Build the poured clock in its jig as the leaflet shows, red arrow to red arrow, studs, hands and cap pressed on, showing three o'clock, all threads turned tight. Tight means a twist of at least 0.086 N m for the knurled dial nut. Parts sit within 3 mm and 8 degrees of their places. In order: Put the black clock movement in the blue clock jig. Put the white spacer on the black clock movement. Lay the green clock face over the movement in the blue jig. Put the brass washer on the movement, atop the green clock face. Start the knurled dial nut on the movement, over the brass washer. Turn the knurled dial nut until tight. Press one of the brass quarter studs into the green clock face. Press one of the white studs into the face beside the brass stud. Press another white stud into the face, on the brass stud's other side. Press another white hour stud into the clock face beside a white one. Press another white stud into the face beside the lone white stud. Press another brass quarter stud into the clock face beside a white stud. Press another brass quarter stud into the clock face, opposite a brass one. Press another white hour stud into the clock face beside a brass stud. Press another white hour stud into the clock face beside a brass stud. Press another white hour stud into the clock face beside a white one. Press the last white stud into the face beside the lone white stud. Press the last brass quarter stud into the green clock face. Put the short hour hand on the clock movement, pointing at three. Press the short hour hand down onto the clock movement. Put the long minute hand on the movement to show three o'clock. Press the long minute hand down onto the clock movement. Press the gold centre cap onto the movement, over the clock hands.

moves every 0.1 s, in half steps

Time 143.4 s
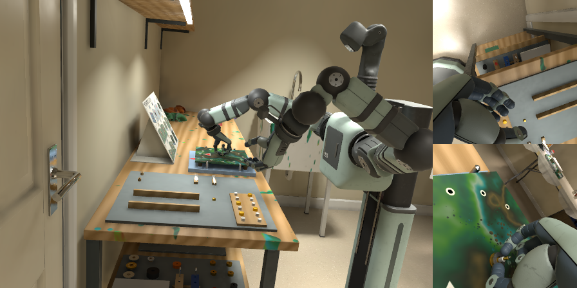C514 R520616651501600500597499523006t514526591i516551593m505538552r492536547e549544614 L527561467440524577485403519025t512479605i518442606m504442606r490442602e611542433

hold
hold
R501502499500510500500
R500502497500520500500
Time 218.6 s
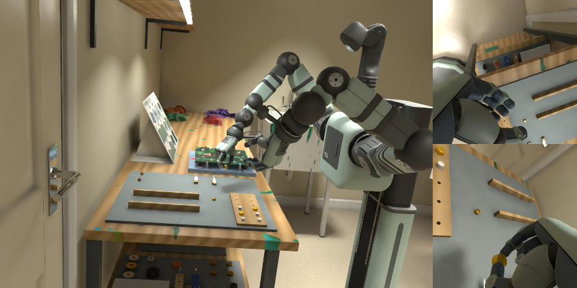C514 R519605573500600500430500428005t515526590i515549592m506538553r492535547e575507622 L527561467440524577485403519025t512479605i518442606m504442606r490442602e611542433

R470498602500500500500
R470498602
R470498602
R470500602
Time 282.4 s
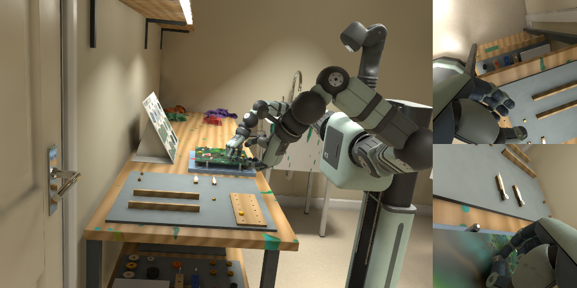C514 R532616630497600498431497428002t515528590i516547592m506538553r491536547e608561681 L527561467440524577485403519025t512479605i518442606m504442606r490442602e610542433

R503500500t503518490i504483487
R503498500t501506497i501494496
Rt500499500i500501500
R501492499
R502474491t500499500i500501500
R502456480
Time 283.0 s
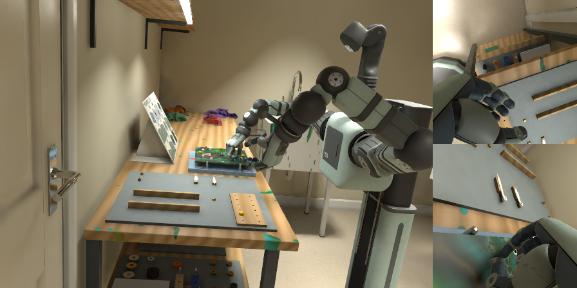C514 R532613630497600498431496428003t515527590i515548592m506538553r491536547e608560681 L527561467440524577485403519025t512479605i518442606m504442606r490442602e611542433

R502452450t500498500i499504500m500499503r500499503
R502460421501500499500t500495500i499507500m500499506r500499504
R501476404t499492500i499510499m500499506r500500505e445444477
R502490399t499494500m499500505r500499505
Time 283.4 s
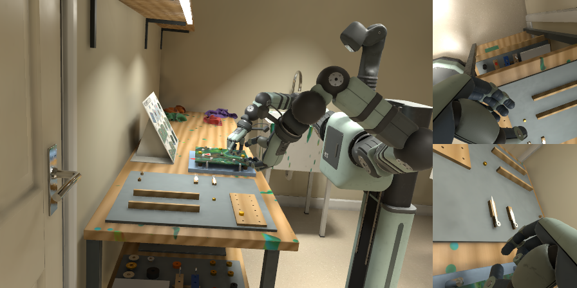C514 R532605614498600499431498428010t514522590i515555592m506537558r491535550e600550678 L527561467440524577485403519025t512479605i518442606m504442606r490442602e611542433

R502498397t500498500m499500504r501499504
R502498397i500501500r501499503
R502498397500500500500
R504498398r500500501
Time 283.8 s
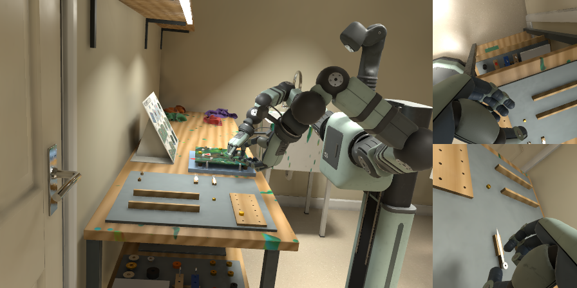C514 R532605592498600499431498428014t514520590i514558591m505536562r492534555e584537667 L527561467440524577485403519025t512479605i518442606m504442606r490442602e611542433

R504500398
R504498398e432466414
R501498398e437472408
R501498398500500500500e443476402
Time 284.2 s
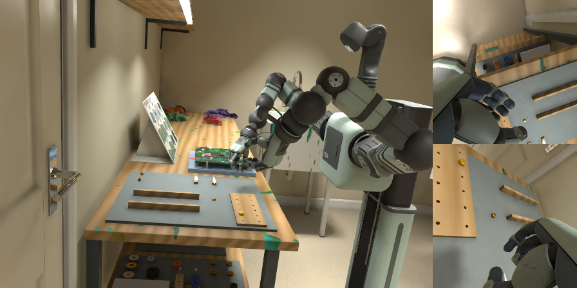C514 R532605569499600499431499428014t514520590i514558591m505537562r492534555e569528648 L527561467440524577485403519025t512479605i518442606m504442606r490442602e611542433

R504498398
R504498398
R502500399
R502498399499500499500
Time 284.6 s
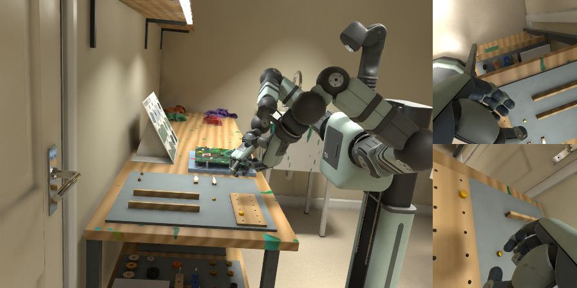C514 R532605546499600500431499428014t514520590i514558591m505537562r492534555e560524624 L527561467440524577485403519025t512479605i518442606m504442606r490442602e611542433

R502498399
R502502402500500500500e487510402
R503512408e490520407
R502524418e492526414
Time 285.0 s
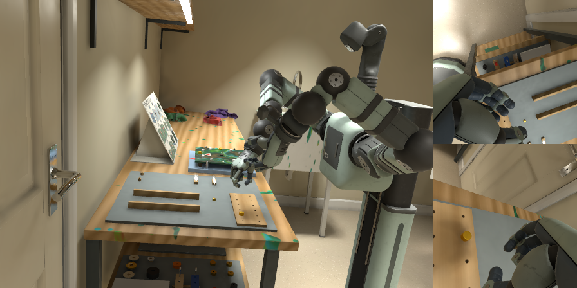C514 R532606524500600500430500428014t514520590i514558591m505537562r492534555e558525603 L527561467440524577485403519025t512479605i518442606m504442606r490442602e611542433

R501536439e491532432
R502546462
R503550479
R502546491
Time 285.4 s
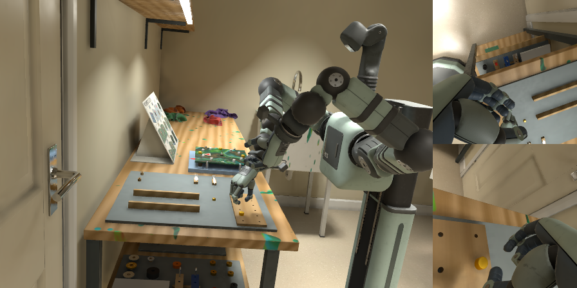C514 R532616513500600500430500428014t514520590i514558591m505537562r492534555e556532591 L527561467440524577485403519025t512479605i518442606m504442606r490442602e611542433

R501528499
R501508501
hold
hold
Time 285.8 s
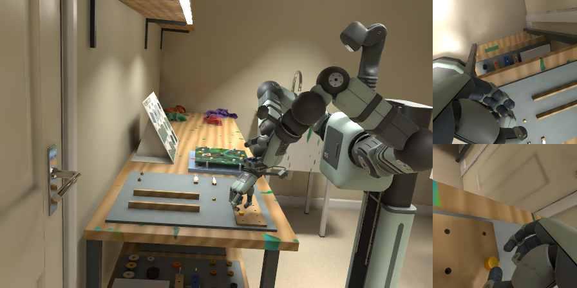C514 R533620513500600500430500428014t514520590i514558591m505537562r492534555e555534590 L527561467440524577485403519025t512479605i518442606m504442606r490442602e611542433

hold
hold
R502498504
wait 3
R501506501
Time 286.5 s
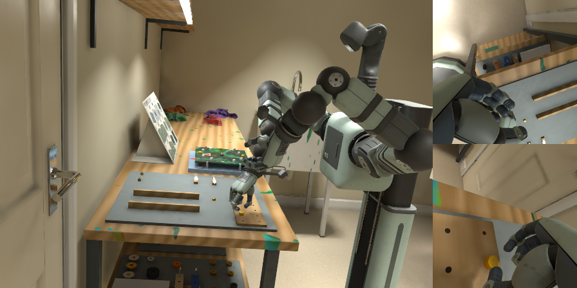C514 R533620513500600500430500428014t514520590i514558591m505537562r492534555e555534590 L527561467440524577485403519025t512479605i518442606m504442606r490442602e611542433

R501514501t500501500i500499500
R501518501t500505500i500495500
R501516501
R501508501i500495500
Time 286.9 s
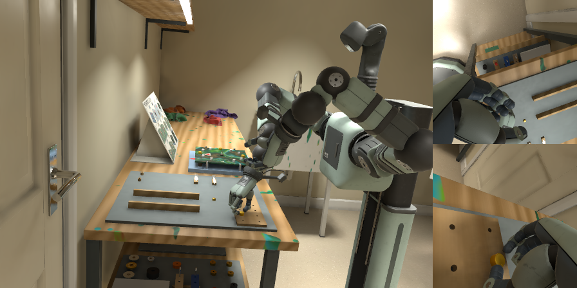C514 R532623513500600500430500428009t514524590i514555591m505536562r492534555e554537589 L527561467440524577485403519025t512479605i518442606m504442606r490442602e611542433

Rt500502500i500495500
Ri500495500
Rt500502500i500495500
Rt500499500i500499500
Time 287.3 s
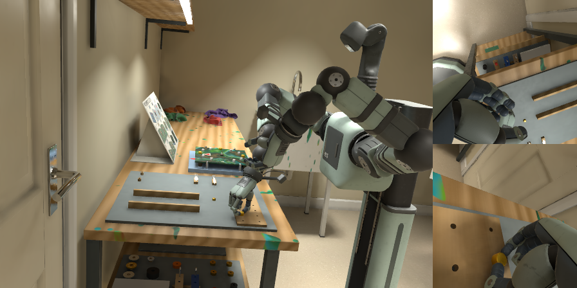C514 R532623513500600500430500428005t514525591i515551592m505536562r492534555e554537589 L527561467440524577485403519025t512479605i518442606m504442606r490442602e611542433

Rt500501499i500498498r500500499
Rt501504498i501495497m500500497r500500497
Rt501506498
Rt501506498i501494498
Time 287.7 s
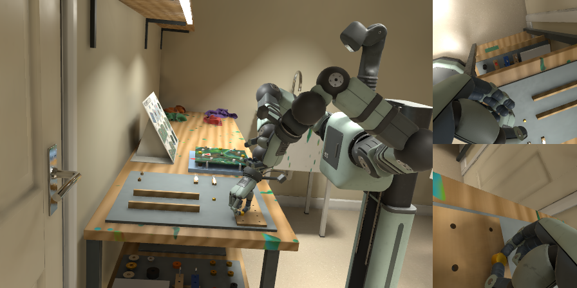C514 R532623513500600500430500428004t515526590i515550591m505536560r492534553e554537589 L527561467440524577485403519025t512479605i518442606m504442606r490442602e611542433

R501488501t501506498m500500497r500500498
R501474501r500500498
R503456503t500507497i501493497m500500497r500500498
R503440506m500500497r500500498
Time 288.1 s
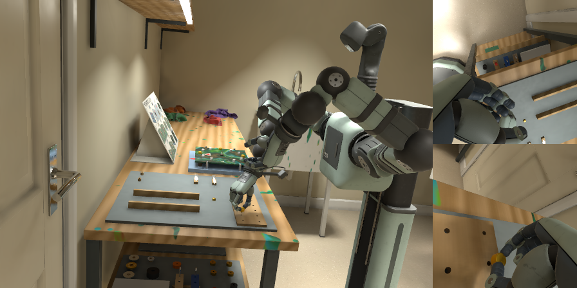C514 R532618513500600500430500428004t515526590i515550592m505537556r492534551e556533590 L527561467440524577485403519025t512479605i518442606m504442606r490442602e611542433

R499430531
R495434563501500499500m500500498r500501498e506464568
R493456588
R491480602
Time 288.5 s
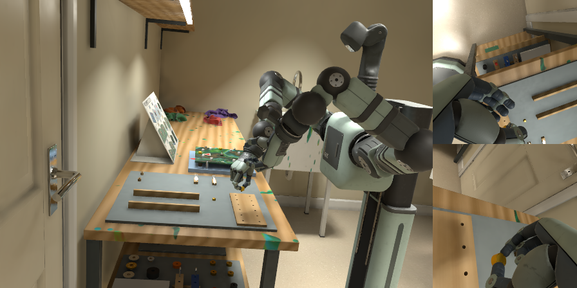C514 R531606524500600500431500428004t514526590i515550592m505537554r492535548e558525604 L527561467440524577485403519025t512479605i518442606m504442606r490442602e611542433

R490494607t501507497m500501499r500501499
R490498607
R490498607
R490498610e522516604
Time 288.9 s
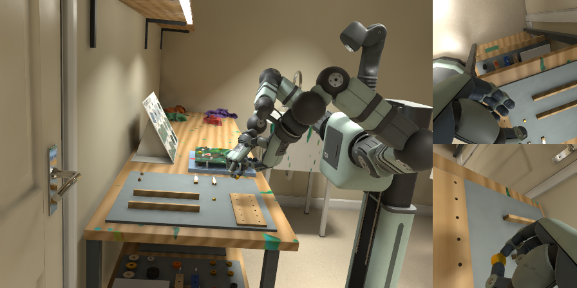C514 R529605545500600500431500428004t514526590i515549592m505537553r492536548e561524626 L527561467440524577485403519025t512479605i518442606m504442606r490442602e611542433

R490500610
R490500610
R490498607
R490498607
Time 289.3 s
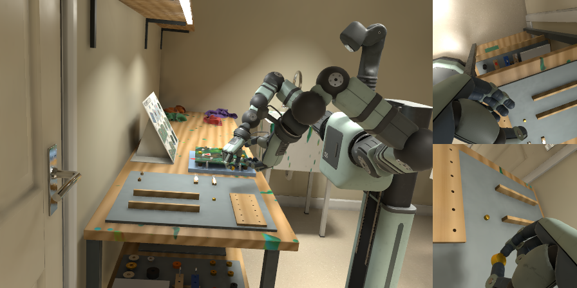C514 R526605571500600500431500428004t514526590i515549592m505538553r492536547e569529648 L527561467440524577485403519025t512479605i518442606m504442606r490442602e611542433

R490500610
R490500610e556538575
R488498608e556540567
R491500608
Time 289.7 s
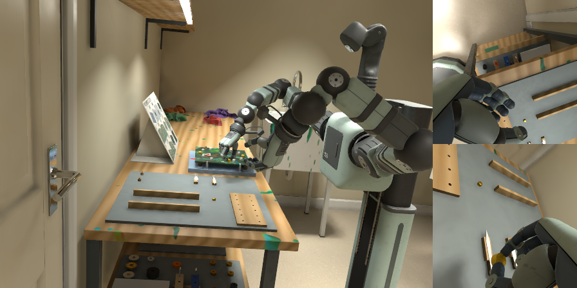C514 R523605595500600500431500428004t514526590i515549592m505538553r492536547e582537665 L527561467440524577485403519025t512479605i518442606m504442606r490442602e611542433

R490498607
R491502605
R491508597
R491514584
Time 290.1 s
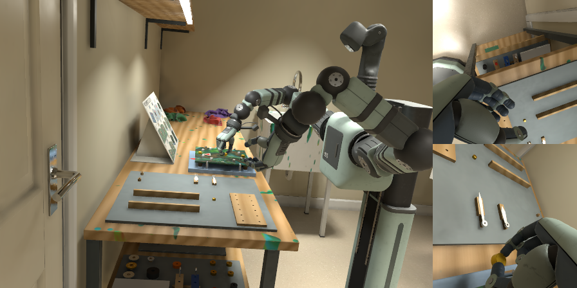C514 R521606618500600500431500428004t514526590i515549592m505538553r492536547e592544674 L527561467440524577485403519025t512479605i518442606m504442606r490442602e611542433

R494524560
R497528536
R501520517
hold
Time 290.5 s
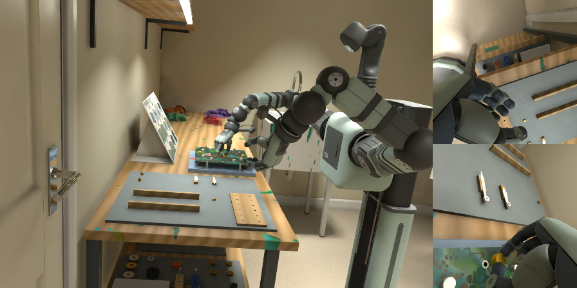C514 R520611627500600500431500428004t514526590i515550592m505538553r492536547e595547676 L527561467440524577485403519025t512479605i518442606m504442606r490442602e611542433

hold
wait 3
R501498499
hold
hold
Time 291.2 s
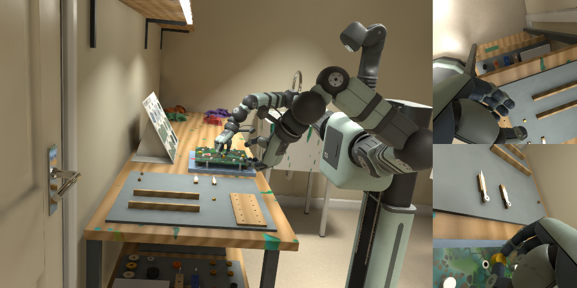C514 R519611627500600500431500428004t514526590i515550592m505538553r492536547e595547676 L527561467440524577485403519025t512479605i518442606m504442606r490442602e611542433

hold
R503506500
R503514500
R503516500
R501512501
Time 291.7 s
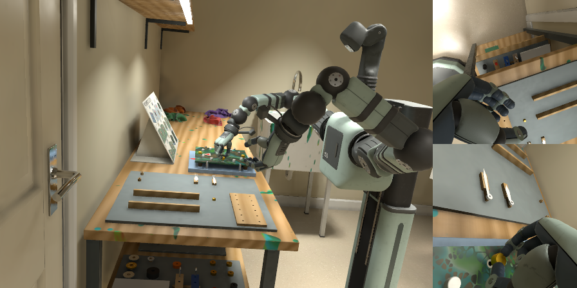C514 R520613627500600500431500428004t514526590i515550592m505538553r492536547e594548676 L527561467440524577485403519025t512479605i518442606m504442606r490442602e611542433

R501508501500500500500
R503506500
R501506499t501506498r500501499
hold
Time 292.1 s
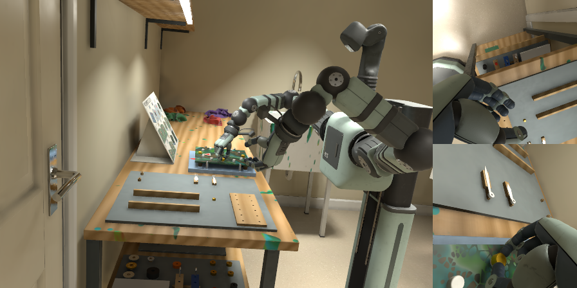C514 R520615627500600500431500428005t514526590i515549592m505538553r492536547e594548676 L527561467440524577485403519025t512479605i518442606m504442606r490442602e611542433

hold
Rt502509496i502492495r500500501
R503506500t502516492i503485490m500500501r500499501
R503510500t504523487i505480485
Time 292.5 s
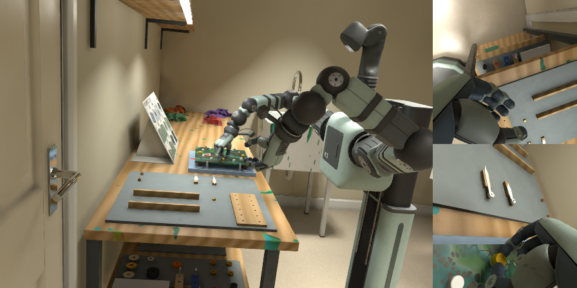C514 R519615627500600500431500428005t514526590i516549592m505538553r492536547e594548676 L527561467440524577485403519025t512479605i518442606m504442606r490442602e611542433

R503514500i504480484
R503516500t504524486m500500499
R503518500i505479484r500501499
R503518500t504523487
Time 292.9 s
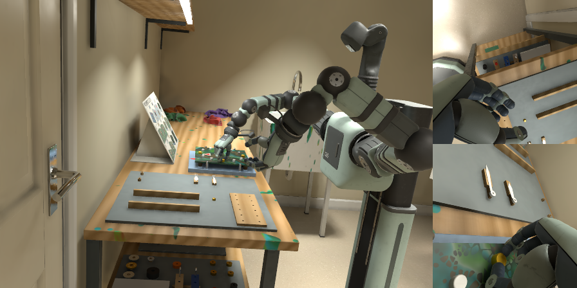C514 R520616627500600500431500428005t514526590i515549591m505538553r492536547e594549676 L527561467440524577485403519025t512479605i518442606m504442606r490442602e610542433

hold
R503506500
R503502500
R503500500t504524486
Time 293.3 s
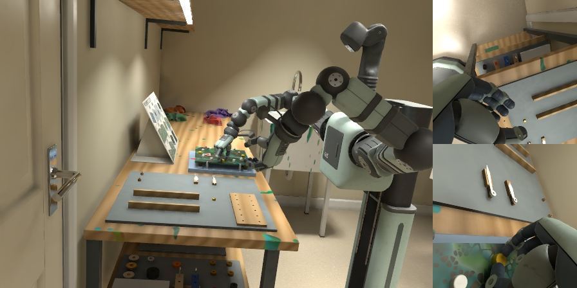C514 R520616627500600500431501428005t514526590i515549592m505537553r492537547e594548676 L527561467440524577485403519025t512479605i518442606m504442606r490442602e610542433

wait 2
Rt502513494i503488493
R501500499t500499500i500499500
R500498500i500501500
R501492499t500499500
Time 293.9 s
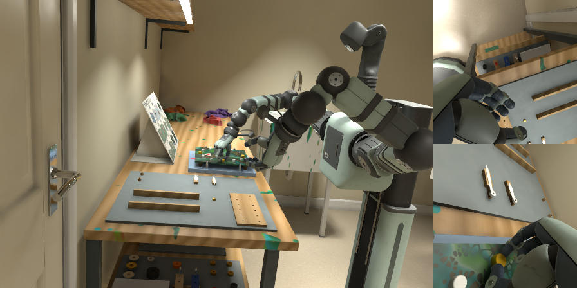C514 R520616627501600500431501428006t514525591i515550592m505537553r492537547e594548676 L527561467440524577485403519025t512479605i518442606m504442606r490442602e611542433

R497472492500502500500t500499500i500501500
R488452481500506500500
R470450456500516500500t500497500i499505500m500499503r500499502e463470475
R450458433500524500500t500496500i499507500m500499506r500498505e441460458
